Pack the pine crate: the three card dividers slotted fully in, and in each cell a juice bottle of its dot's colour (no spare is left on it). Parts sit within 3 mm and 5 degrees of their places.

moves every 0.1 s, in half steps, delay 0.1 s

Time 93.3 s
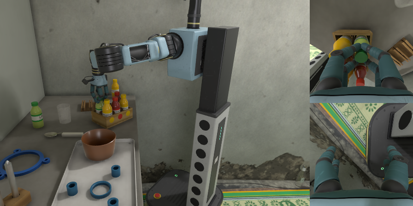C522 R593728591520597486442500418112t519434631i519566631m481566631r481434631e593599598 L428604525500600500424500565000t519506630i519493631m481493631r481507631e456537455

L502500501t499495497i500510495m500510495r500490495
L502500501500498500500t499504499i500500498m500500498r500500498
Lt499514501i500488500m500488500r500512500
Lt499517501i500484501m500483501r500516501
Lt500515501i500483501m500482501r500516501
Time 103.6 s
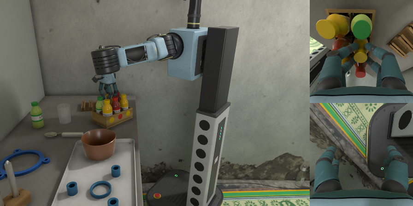C522 R593728591520597486442500418112t519434631i519566631m481566631r481434631e593599598 L437604535500600501424500565024t519521632i519480632m481480632r481520632e451540460

L502482501i500492499m500492499
L502460501
L503432499
L503408497
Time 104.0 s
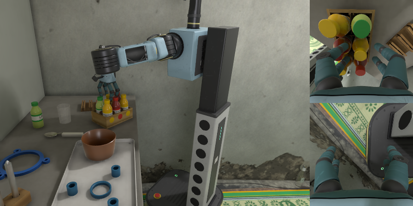C522 R593728591520597486442500418112t519434631i519566631m481566631r481434631e593599598 L437602535500600501424500565057t519536631i519463631m481463631r481536631e451540460

L503392491
L506386483
L510388472
L513398464
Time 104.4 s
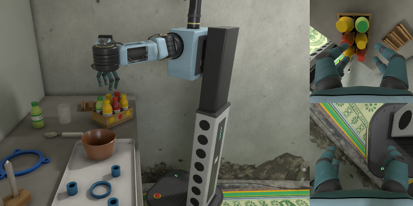C522 R593728591520597486442500418112t519434631i519566631m481566631r481434631e593599598 L437585534500600501424499565058t519537631i519463631m481463631r481537631e452536459

L512418466
L510438472
L508464484
hold
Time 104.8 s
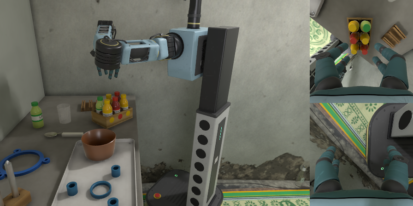C522 R593728591520597486442500418112t519434631i519566631m481566631r481434631e593599598 L439570528500600502424499565058t519537631i519463631m481463631r481537631e455533455

hold
hold
hold
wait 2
L500518506t500488500i500512500m500512500r500488500
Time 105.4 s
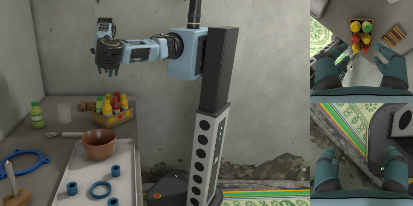C522 R593728591520597486442500418112t519434631i519566631m481566631r481434631e593599598 L439568527500600501424500565058t519537631i519463631m481463631r481537631e455532455

L498542512
L494574521t500488500i500512500m500512500r500488500
L494598530t500488500i500512500m500512500r500487500e484516514
L492614533t500498500i500502500m500502500r500497500e482518521
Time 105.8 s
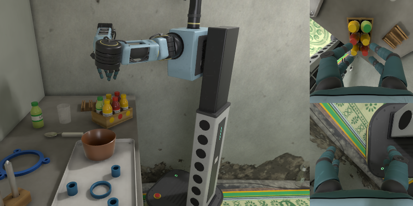C522 R593728591520597486442500418112t519434631i519566631m481566631r481434631e593599598 L438579530501600501424500565031t519523631i519476631m481476631r481524631e454534456

L493620531499500502500t500495499i500507499m500507499r500492498
L496612522t500497500i500505500m500505500r500496500
L500598513i500505500m500504500
L502572505t499500500i500500501m500500501r500500501
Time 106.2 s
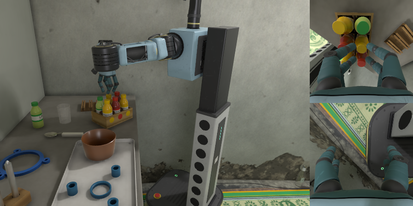C522 R593728591520597486442500418112t519434631i519566631m481566631r481434631e593599598 L437598535501600500424501565020t519518631i519482631m481482631r481518631e451538460

L502548501t500496499i500505499m500505499r500494499
L503524499t500499500i500501500m500500501r500499500
L503510499t500496499i500505498m500505498r500494498
Lt500501500i500499500m500500501r500502500
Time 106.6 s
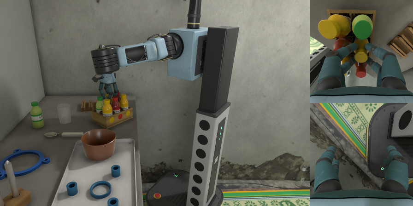C522 R593728591520597486442500418112t519434631i519566631m481566631r481434631e593599598 L437604535500600500424500565016t519516631i519484631m481483631r481515631e451539460

L502500501r500502500
Lm500499501
Lt500496501i500503501m500505500r500496501
Lt500496501m500506500r500496501
Lt500496500i500504500r500496500
Lt500494500i500505500m500506500r500494500
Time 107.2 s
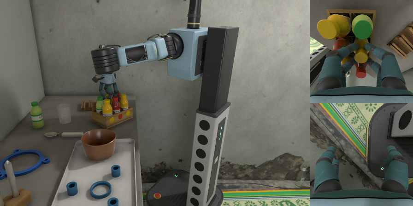C522 R593728591520597486442500418112t519434631i519566631m481566631r481434631e593599598 L437605535500600500424500565012t519514631i519485631m481487631r481514631e451540460

Lt500494500i500505500m500506500r500494500
Lt500495500i500505500m500506500
L502498501t500495500i500505500r500495500
L499492502i500506499m500505499
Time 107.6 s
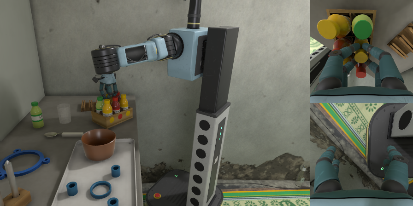C522 R593728591520597486442500418112t519434631i519566631m481566631r481434631e593599598 L437605535500600500424500565003t519509632i519490631m481491632r481508632e451540460

L497488501t500496498i500505498m500507497r500495498
L497488501t500493496i500510495m500511494r500490495
Lt500490495i500514493m500516492r500486493
Lt499493497i500510495m500511495r500490495
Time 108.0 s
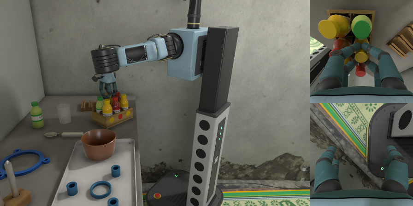C522 R593728591520597486442500418112t519434631i519566631m481566631r481434631e593599598 L437603535500600500424500565000t519507631i519491632m481493632r481507632e451539460

L502496501t499495498i500508496m500509496r500492496
hold
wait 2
L502502501
L503508499
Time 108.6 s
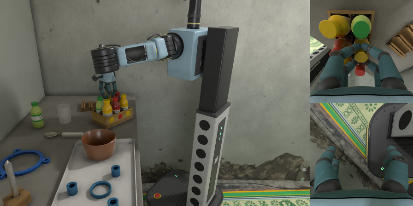C522 R593728591520597486442500418112t519434631i519566631m481566631r481434631e593599598 L437603535500600500424500565000t519507631i519491631m481493631r481506631e451539460

L503510499
L503508499
hold
L502502501
hold
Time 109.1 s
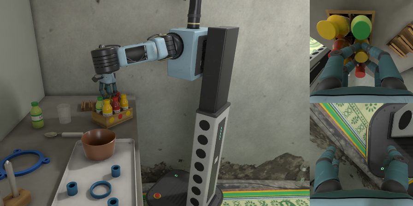C522 R593728591520597486442500418112t519434631i519566631m481566631r481434631e593599598 L437604535500600500424500565000t520507631i519491631m481493631r481507631e451540460

hold
L502498501
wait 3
L503502499500498500500m500508496r500493497
Lt499500499i500502498m500502498r500498498
Lt499507499i500495499m500494499r500506499
L502502501t499510500i500492500m500490500r500510500
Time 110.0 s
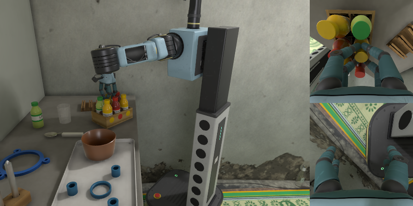C522 R593728591520597486442500418112t519434631i519566631m481566631r481434631e593599598 L437604535500600500424500564000t520507631i519491631m481493631r481507631e451540460

Lt499510501i500492501m500490501r500510501
L502496501t500505501i500494501m500492501
L502480501i500498500m500497500r500503500
L504462501
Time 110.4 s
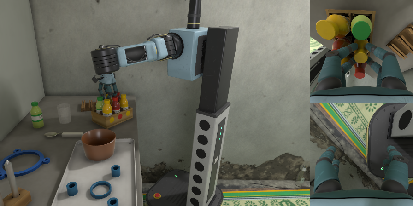C522 R593728591520597486442500418112t519434631i519566631m481566631r481434631e593599598 L437605535500600500423500564017t518517631i519484631m481484631r481516631e451540461

L514442514
L530436530
L549460552
L560494564
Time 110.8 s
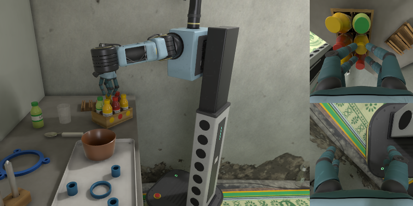C522 R593728591520597486442500418112t519434631i519566631m481566631r481434631e593599598 L438597537500600501423500564017t519517631i519484631m481483631r481517631e450539461

L549532552498502499500
L530554530
L511554510
L504540499
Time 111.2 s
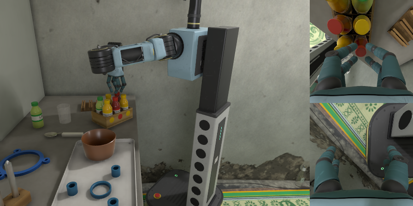C522 R593728591520597486442500418112t519434631i519566631m481566631r481434631e593599598 L446599546500600499424500565017t519517631i519484631m481483631r481517631e445542470

L503522499
hold
hold
hold
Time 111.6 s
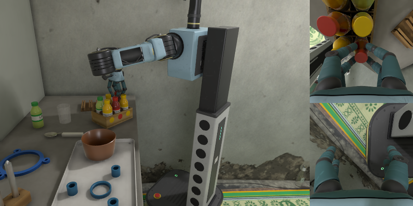C522 R593728591520597486442500418112t519434631i519566631m481566631r481434631e593599598 L447605546500600499424501565017t519517631i519484631m481483631r481517631e445544470

hold
Lt500494500i500504500m500505500r500495500
hold
Lt500494500m500505500
Lt500494500i500504500m500505500r500495500
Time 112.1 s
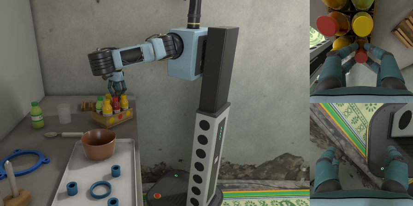C522 R593728591520597486442500418112t519434631i519566631m481566631r481434631e593599598 L447605546500600500424500565009t519512631i519486631m481487631r481513631e445544470

Lt500494500i500504500m500505500r500495500
Lt500494500i500504500m500505500r500495500
Li500504500m500506500r500495500
Li500504500m500501499r500495500
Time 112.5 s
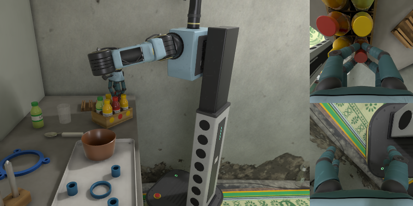C522 R593728591520597486442500418112t519434631i519566631m481566631r481434631e593599598 L447604546500600500424500565001t519507632i519490631m481490632r481509631e445544470

Li500505500
Lt499496498i500502499m500504498r500498499
Lt499494497i500507497m500510497r500493497
Lt499491495i500511494m500514494r500489494
L500496500t500490495i500513494m500515494r500487494
L496490499t499490495i500513494m500516493r500486493
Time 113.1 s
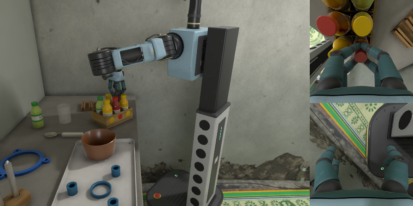C522 R593728591520597486442500418112t519434631i519566631m481566631r481434631e593599598 L447604546500600500424500565000t519506632i519491631m481491632r481507631e445544470

L496488499i500513494
L498490499502500501500
L500494500
hold
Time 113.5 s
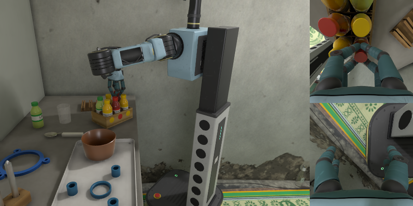C522 R593728591520597486442500418112t519434631i519566631m481566631r481434631e593599598 L446603546500600500424500565000t520505631i519491631m481492631r481506631e445543469

hold
hold
L503498499
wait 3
L502502501
L500506500
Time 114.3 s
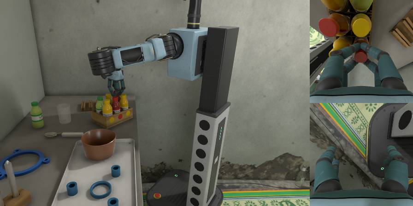C522 R593728591520597486442500418112t519434631i519566631m481566631r481434631e593599598 L446603546500600501424500565000t520505631i519492631m481492631r481506631e445543469

L499508502
L502506501
L502502501
hold
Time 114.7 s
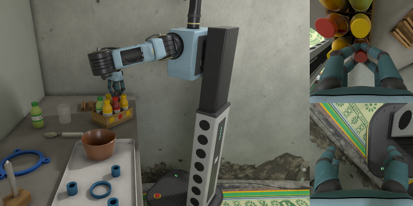C522 R593728591520597486442500418112t519434631i519566631m481566631r481434631e593599598 L446604546500600500424500565000t520505631i519492631m481492631r481506631e445544470

hold
L502500501500498500500t499491496r500488494
Lt499501499i500503497m500504497r500497497
Lt499519501i500485500m500485500r500516500
Lt499530500i500473500m500472500r500528500
Lt499527500i500470500m500470500r500530500
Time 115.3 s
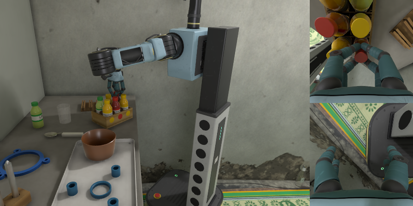C522 R593728591520597486442500418112t519434631i519566631m481566631r481434631e593599598 L446604546500600500423500564002t519508631i519490630m481491631r481508630e445544470

L503496499t500517499i500478500m500477499r500520500
L503478499i500491500m500490500
L501456498i500498500m500498500
L501424496
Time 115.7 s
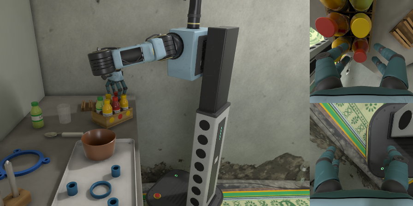C522 R593728591520597486442500418112t519434631i519566631m481566631r481434631e593599598 L446603546500600501423500564058t519536631i519462631m481462631r481536631e445543469

L500404487
L495402460
L488416428
L482446398
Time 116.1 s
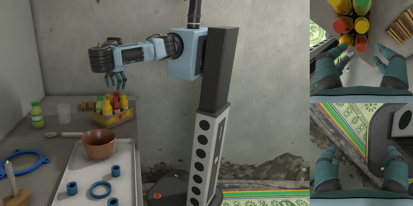C522 R593728591520597486442500418112t519434631i519566631m481566631r481434631e593599598 L445590544500600501423499564058t519537631i519462631m481462631r481537631e446539467

L478472379
L477490370
L477496368
L479496369e613470424
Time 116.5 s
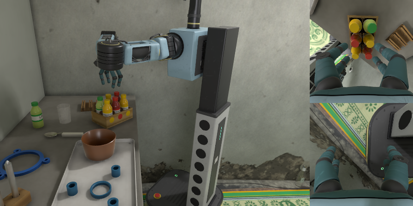C522 R593728591520597486442500418112t519434631i519566631m481566631r481434631e593599598 L441583525500600501423499564058t519537631i519462631m481463631r481537631e459533451

L479496371
L479496371
L477496370
L477496375
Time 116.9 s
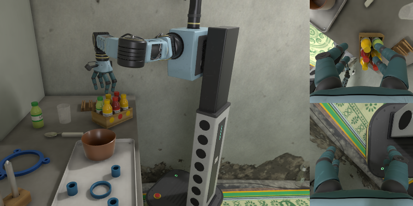C522 R593728591520597486442500418112t519434631i519566631m481566631r481434631e593599598 L437582501500600501423499564058t519537631i519462631m481463631r481537631e484527437

L479496382e576488483
L482498402e555496490
L486498427
L492498457
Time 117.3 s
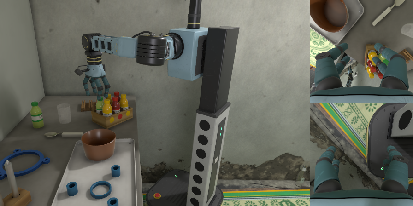C522 R593728591520597486442500418112t519434631i519566631m481566631r481434631e593599598 L434582481500600501423499564058t519537631i519462631m481463631r481537631e495525435

hold
hold
hold
hold
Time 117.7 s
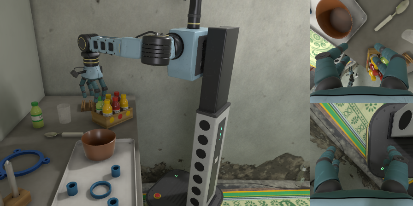C522 R593728591520597486442500418112t519434631i519566631m481566631r481434631e593599598 L433582477500600501423500564058t519537631i519462631m481463631r481537631e496525434

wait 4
L501500504
hold
hold
hold
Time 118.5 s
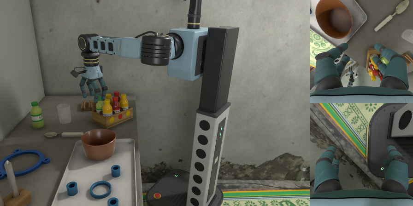C522 R593728591520597486442500418112t519434631i519566631m481566631r481434631e593599598 L433582478500600501423500564058t519537631i519462631m481463631r481537631e496525434

L503504522t500494500i500506500m500506500r500494500
L507512545t500488500i500512500m500512500r500488500
L512522579t500488500i500512500m500512500r500488500
L516530604t500488500i500512500m500512500r500488500
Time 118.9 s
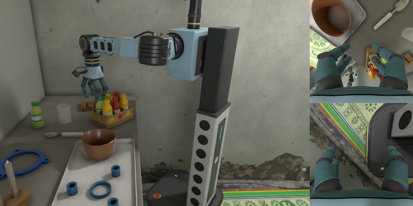C522 R593728591520597486442500418112t519434631i519566631m481566631r481434631e593599598 L433583482500600500423500564044t519529631i519469631m481469631r481530631e494525435

L520534622t500489500i500512500m500512500r500488500
L521538629t500498500i500504499m500505499r500495499
L521542629500500500500t500494498i500509497m500510497r500490497
L520548622t500499500i500501500m500502500r500498500
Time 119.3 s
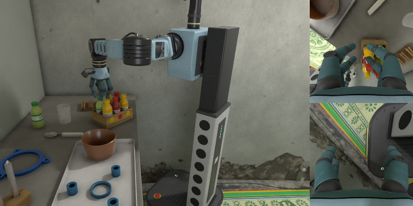C522 R593728591520597486442500418112t519434631i519566631m481566631r481434631e593599598 L436589501500600500423500564024t519520631i519480631m481480631r481519631e481526438

L514562590t500495499i500506499m500506499r500494499
L511572553t500499501i500501501m500500501r500501501
L505566521t500499500i500502500m500503500r500498500
L505548504t500501501i500499501m500499501r500502501
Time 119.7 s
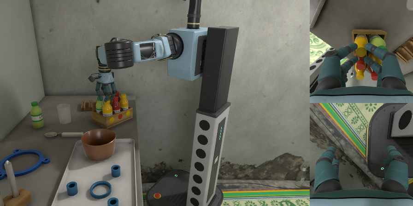C522 R593728591520597486442500418112t519434631i519566631m481566631r481434631e593599598 L438601516501600499423501564016t519516631i519484630m481484630r481515630e465532446

L503526499
hold
hold
hold
